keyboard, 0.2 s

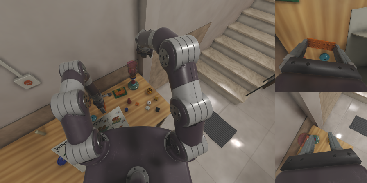R 60 489 606, 15 84 52, 97 -1 -26, 48. L -288 833 372, 0 100 -2, 30 -2 -95, 88. Base. Camera 912, 0 85 53, 100 0 0

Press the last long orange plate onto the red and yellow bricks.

L> d2 r7 w17 e8 l1 x14
